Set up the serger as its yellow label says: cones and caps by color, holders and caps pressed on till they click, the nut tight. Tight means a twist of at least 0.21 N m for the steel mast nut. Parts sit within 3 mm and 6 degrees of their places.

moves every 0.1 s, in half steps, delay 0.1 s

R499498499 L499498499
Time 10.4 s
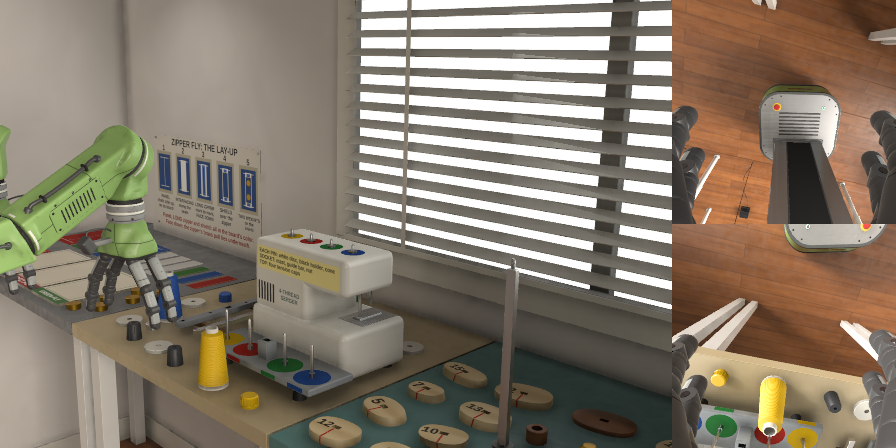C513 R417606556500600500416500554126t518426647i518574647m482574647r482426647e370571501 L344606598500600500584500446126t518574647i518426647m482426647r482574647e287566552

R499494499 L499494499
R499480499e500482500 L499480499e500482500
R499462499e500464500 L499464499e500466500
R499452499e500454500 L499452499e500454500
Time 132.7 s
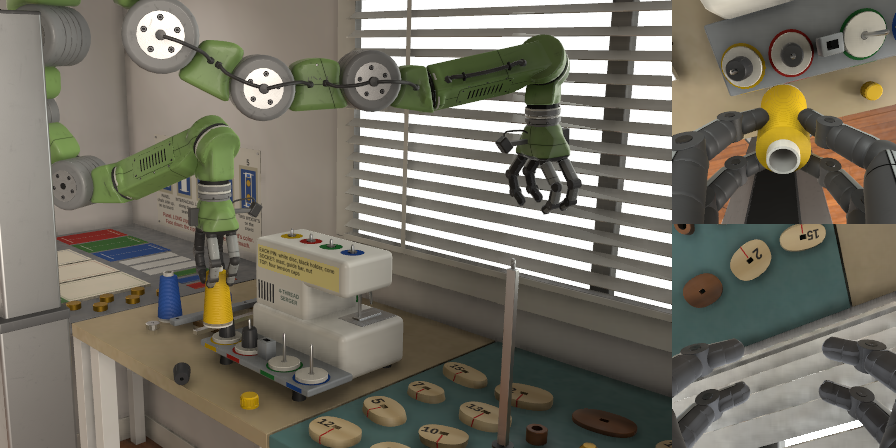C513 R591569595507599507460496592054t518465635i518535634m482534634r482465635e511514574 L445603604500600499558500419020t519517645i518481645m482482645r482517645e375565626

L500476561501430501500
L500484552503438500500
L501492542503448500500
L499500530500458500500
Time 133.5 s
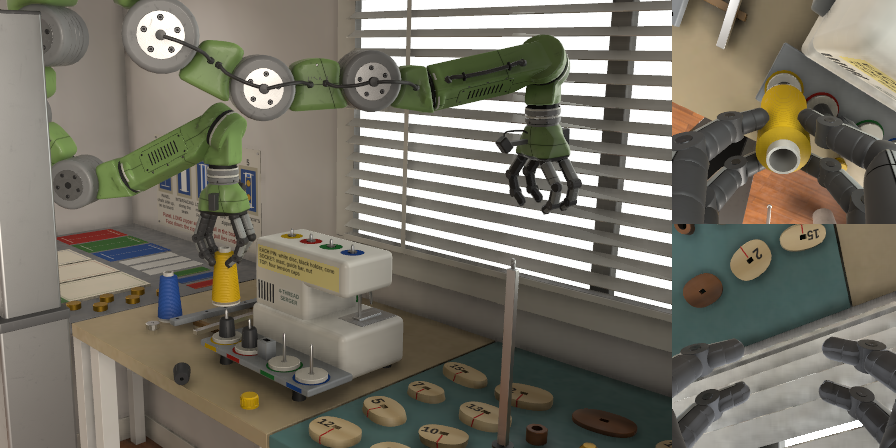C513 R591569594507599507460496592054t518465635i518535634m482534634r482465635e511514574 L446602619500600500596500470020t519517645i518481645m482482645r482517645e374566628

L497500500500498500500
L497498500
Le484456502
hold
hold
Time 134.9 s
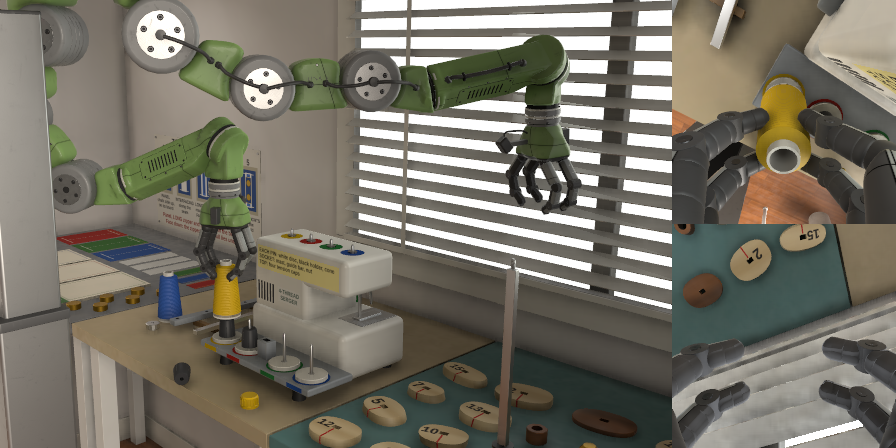C513 R591569594508599507460496592054t518465635i518535634m482534634r482465635e511514574 L447609619500600500596500471020t519518645i518481645m482482645r482517645e372568628

L497526500i502519492m502516494r502485494
L497524500i502519492m502516494r502485494
L496522499i502519492m502516494r502485494
L496516499i502519492m502516494r502485494
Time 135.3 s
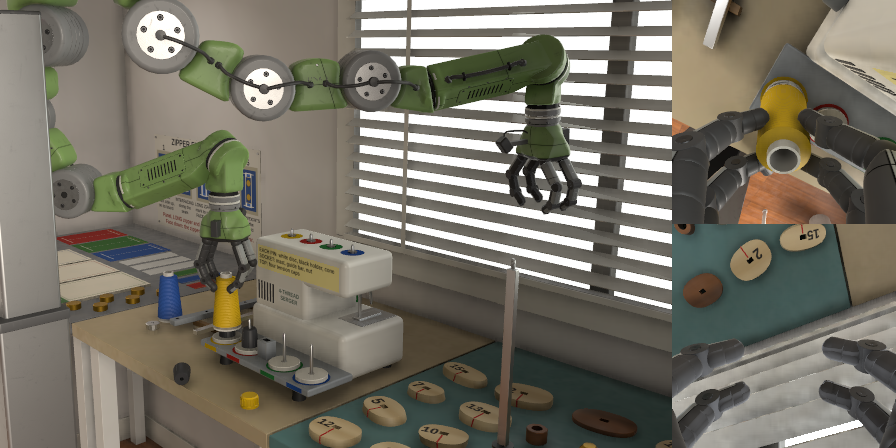C513 R591569594508599507460496592054t518465635i518535634m482534634r482465635e511514574 L446615619500600500596500471020t519518646i518481645m482482645r482517645e371571628

L497512500i502519492m502516494r502485494
L499506501i502519492m502516493r502485494
L497504500i502519492m502516493r502485494
Li502519492m502516493r502485494
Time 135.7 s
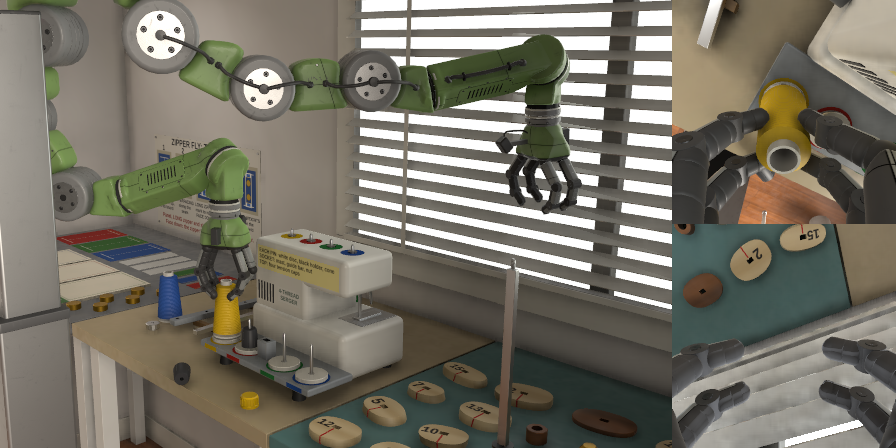C513 R591569594508599507460496592054t518465635i518535634m482534634r482465635e511514574 L447618619500600500596500471021t519518646i518481645m482482645r482517645e371572628

Li502519492m502516494r502485494
Li502519492m502516494r502485494
Li502519492m502516494r502485494
Lt499490496i501514495m501512496r502488496
Lt500497499i501505499m501504499r501496499
L497496500t500501500i500499500m500499500r500501500
Lt500501500i500499500m500499500r500501500
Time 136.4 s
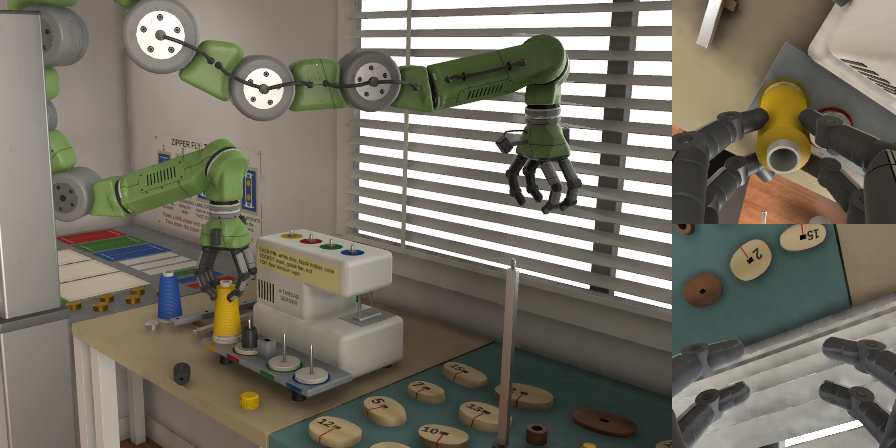C513 R591569594507599507460496592054t518465635i518535634m482534634r482465635e511514574 L446618619500600500596500471023t519519646i518480646m482481645r482518645e371572628

Lt500502500i500498500m500498500r500502500
L497498500t500502500i500498500m500498500r500502500
L497494500t500507500i500494500m500494500r500506500
L497488500t500511500i500490500m500489500r500511500
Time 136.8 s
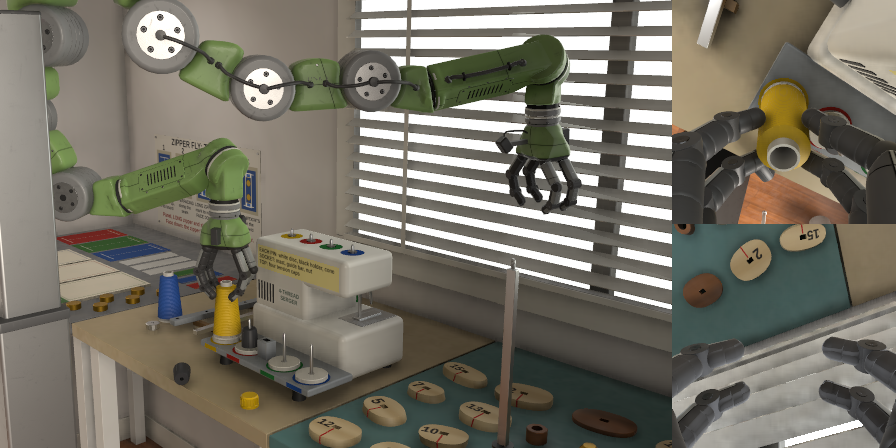C513 R591569594507599507460496592054t518465635i518535634m482534634r482465635e511514574 L446617619500600500596500471029t519522646i518477646m482478645r482521646e371571628

L496480499i500492501m500491501r500510501
L496464499500504500500m500494501
L494452494500512500500t499502501m500497501
L488452483500530500500i500499500
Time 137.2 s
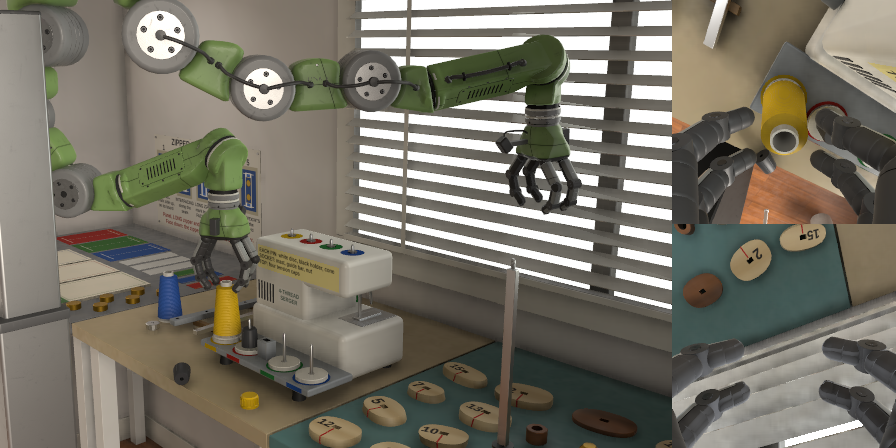C513 R591569594507599507460496592054t518465635i518535634m482534634r482465635e511514574 L446610619500600500595500467046t519531646i518469647m482469646r482531646e372569628

L484460474500548500500r500501500
L478474465500560500500
L476488461500568500500
L475500460500574500500
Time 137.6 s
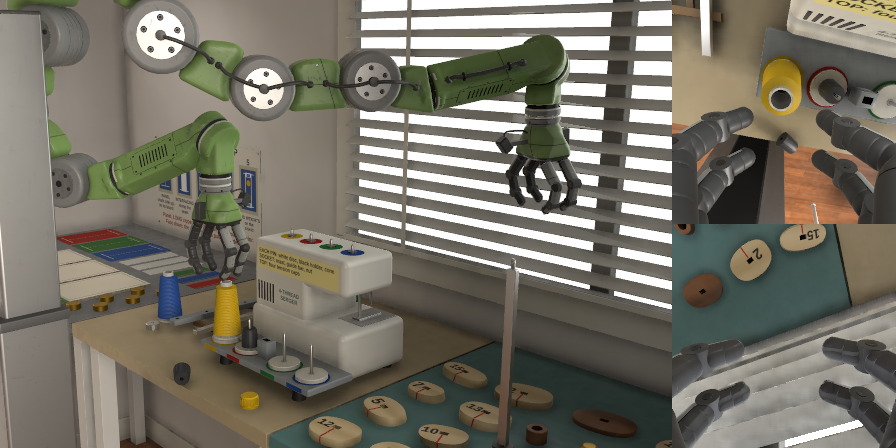C513 R591569594507599507460496592054t518465635i518535634m482534634r482465635e511514574 L442604611500600500572500431047t518532647i518469647m482469647r482532646e370564628

L475510460500576500500
L475516460500574500500
L478520462500574500500
L479526464500576500500
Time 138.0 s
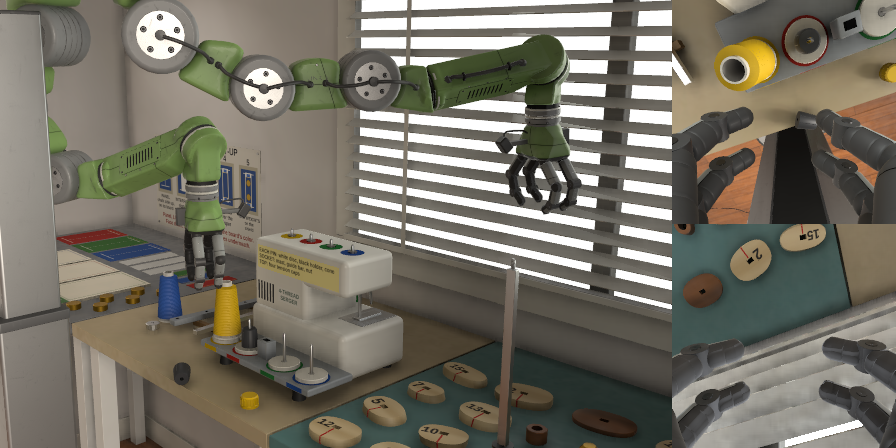C513 R591569594507599507460496592054t518465635i518535634m482534634r482465635e511514574 L438608603500600501523501403047t518532647i518469647m482469647r482532646e367563628

L481530465499576499500
L482532466497574500500
L482534469499574501500
L482538469500574500500
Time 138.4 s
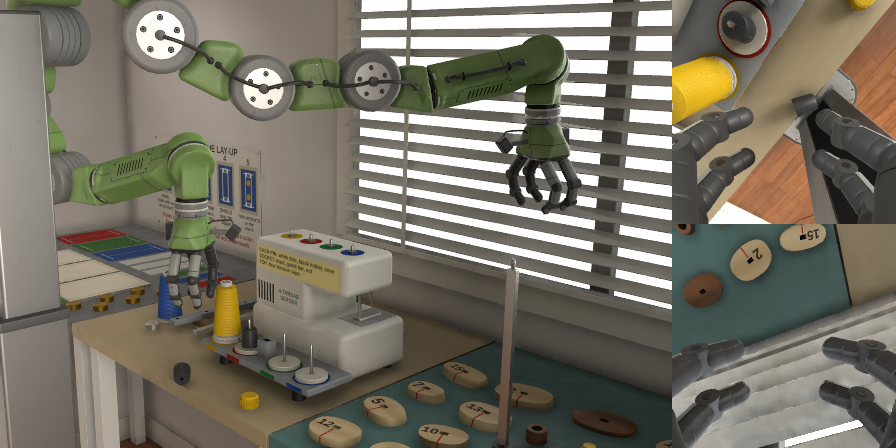C513 R591569594508599507460496592054t518465635i518535634m482534634r482465635e511514574 L434615595500600500467500406047t518532647i518469647m482469647r482532646e365564628

L484542471499574499500
L487544473499574499500
L488544475499572499500
L490544479499564499500
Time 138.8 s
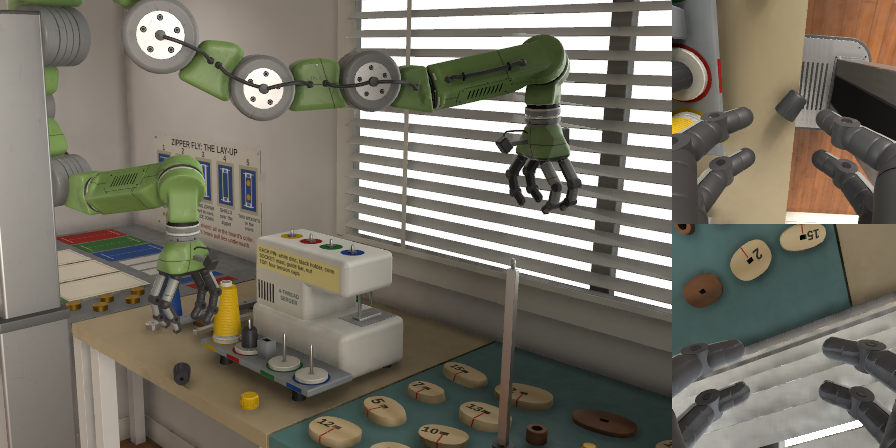C513 R591569594508599507460496592054t518465635i518535634m482534634r482465635e511514574 L432624589500600500422500438047t518532647i518469647m482469647r482532646e365566628

L491542483500556500500
L493536487500544500500
L494528492499534499500
L494520497499524499500
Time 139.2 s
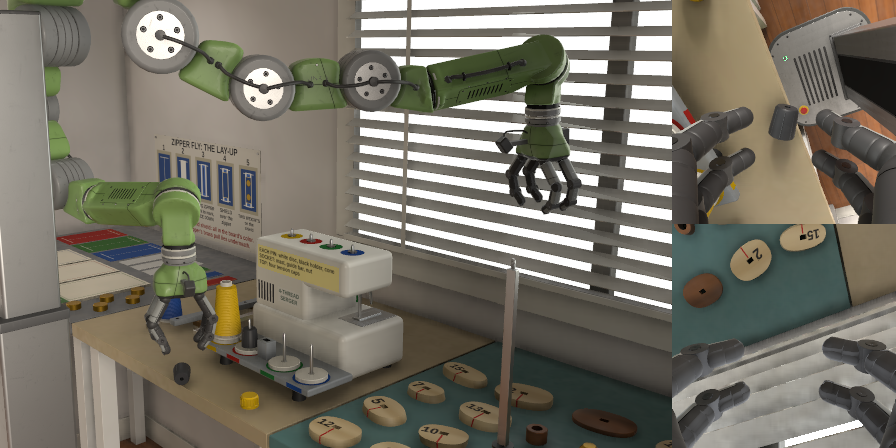C513 R591569594507599507460496592054t518465635i518535634m482534634r482465635e511514574 L431633586500600500405500469047t518532647i518469647m482469647r482532646e365567628

L496514499500514500500
L497506500500506500500
hold
hold
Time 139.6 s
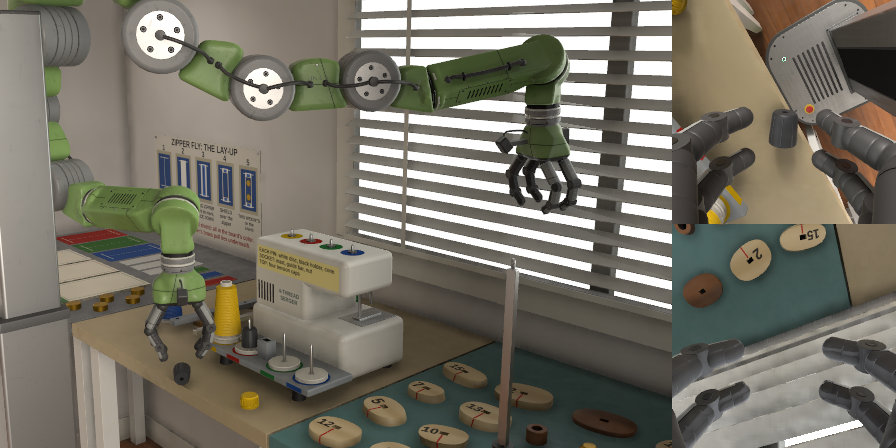C513 R591569594507599507460496592054t518465635i518535634m482534634r482465635e511514574 L430635586500600500403500476047t518532647i518469647m482469647r482532646e365567628

hold
L497508497t500498500i500502500m500502500r500498500
L497520497t500496499i500505499m500505499r500495499
L496532499t500498500i500502500m500502500r500498500
L497538500
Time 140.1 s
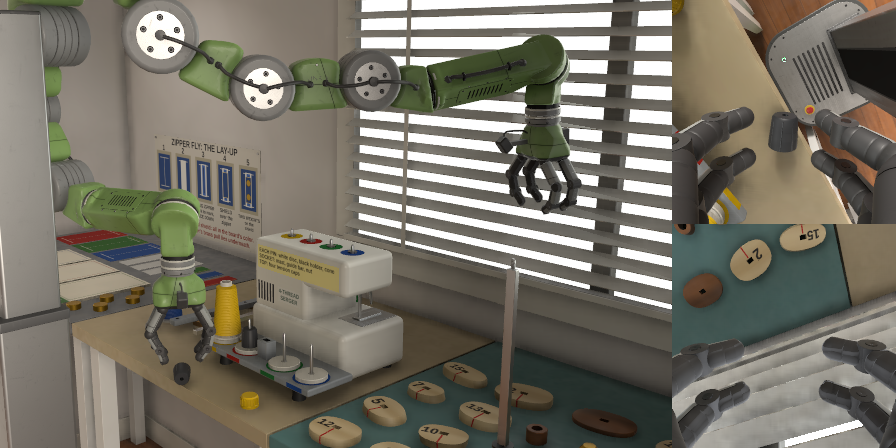C513 R591569594508599507460496592054t518465635i518535634m482534634r482465635e511514574 L430638586500600500403500475042t518529647i518471646m482471646r482529646e366569628

L497538500
L497532500
L497522500
L497512500
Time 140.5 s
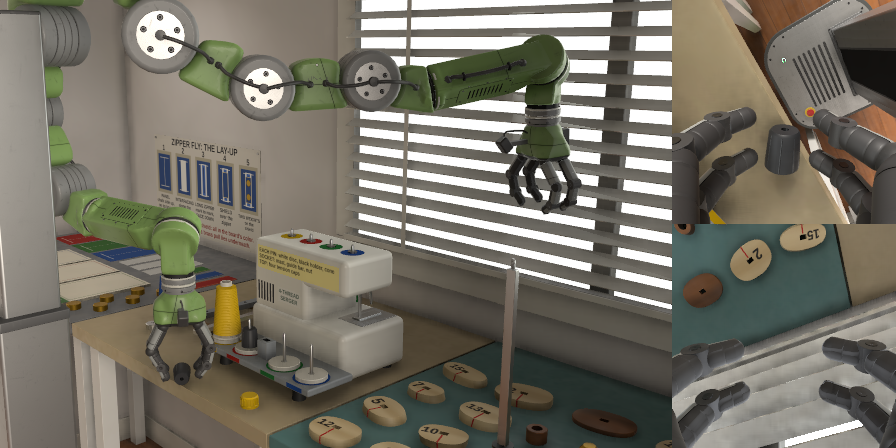C513 R591569594508599507460496592054t518465635i518535634m482534634r482465635e511514574 L430646586500600500403500475042t518529647i518471647m482471647r482529646e366570627

L497504500
hold
L497500500
hold
Lt500497500i500503500m500503500r500498500
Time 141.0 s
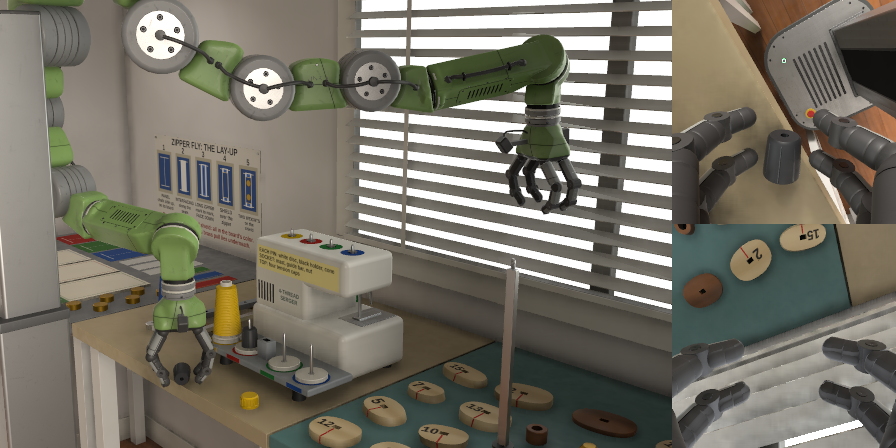C513 R591569594507599507460496592054t518465635i518535634m482534634r482465635e511514574 L430647586500600500403500475042t518529647i518471647m482471647r482529646e366570627

L497500500t500491500i500508500m500508500r500492500
L497502503t500487500i500512500m500512500r500488500
L497502503499500501500t500487500i500512500m500512500r500488500
Lt500494500i500511500m500511500r500488500
L497500500t500495500i500505500m500499500r500501500
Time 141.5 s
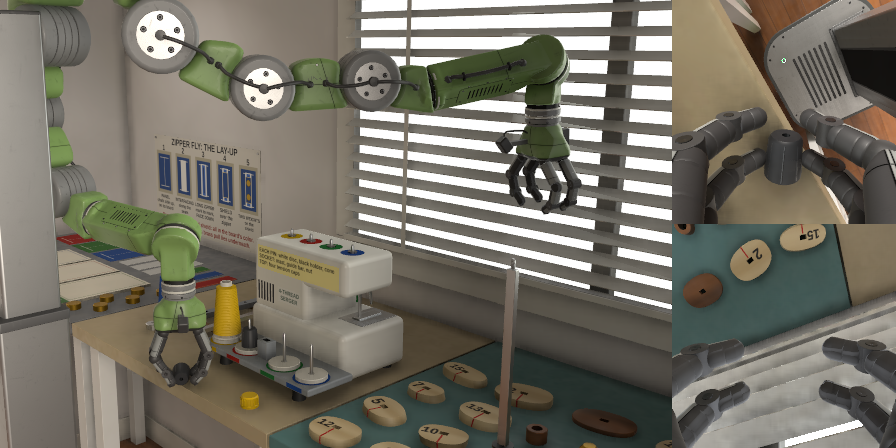C513 R591569594508599507460496592054t518465635i518535634m482534634r482465635e511514574 L430647586499600499403499475017t518516647i518482647m482479647r482521647e366570627

Lt500498500i500501500m500504499r500496499
L497502500t500495498i500504498m500509496r500490496
Lt500491496i500511495m500517494r500483494
Lt500487494i500518492m500523491r500476491
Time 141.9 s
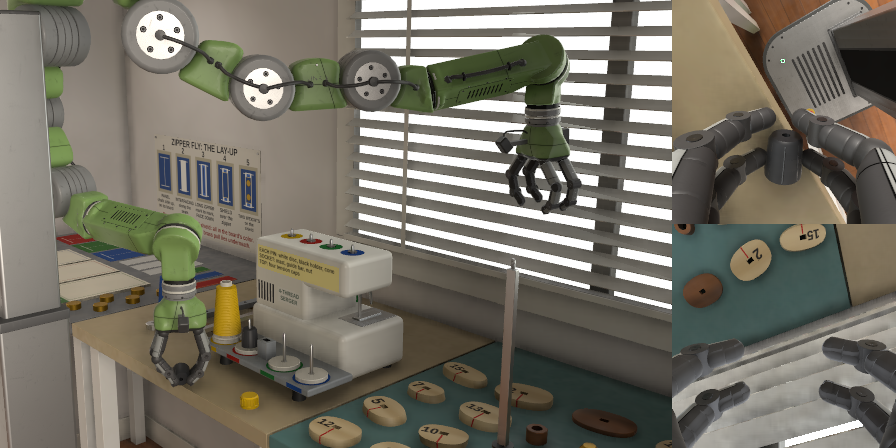C513 R591569594507599507460496592054t518465635i518535634m482534634r482465635e511514574 L430647586499600500403499475008t518511646i518487646m482480647r482521647e366571627

Lt500490495m500523491r500477491
L497496500t500497498i500506497m500519493r500481493
L497490500t500504502i500495502m500508498r500492498
L497484500t500505502i500494502m500507498r500493498
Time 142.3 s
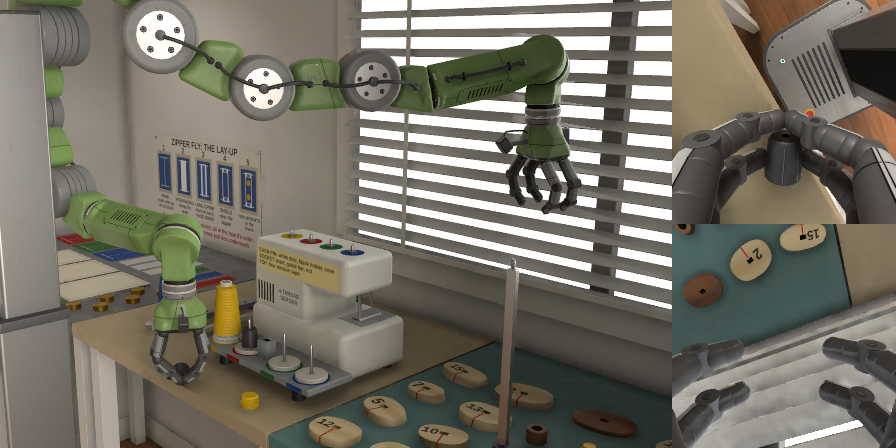C513 R591569594507599507460496592054t518465635i518535634m482534634r482465635e511514574 L430647586499600499403499475000t518506644i518494643m482480647r482520647e366570627

L497478500500500497500
L500470503498494490500t500497498i500504498m500515495r500485495
L500468506492486482500t500491495i500513494m500522491r500478491
L500474508488478472500t500490496i500514494m500523491r500477491
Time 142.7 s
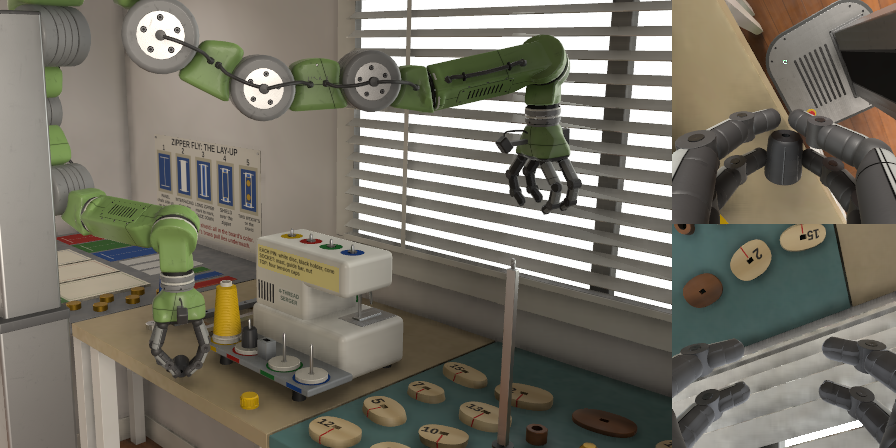C513 R591569594507599507460496592054t518465635i518535634m482534634r482465635e511514574 L431641586504600498404504472001t518508644i518492644m482480647r482521647e362570630

L502482513484470462500i500510496r500477491
L502490516478464454500t500500501i500500501m500513496r500486496
L503492517470460450500t500505501i500493502m500507498r500493498
L505494518466462448500t500505501
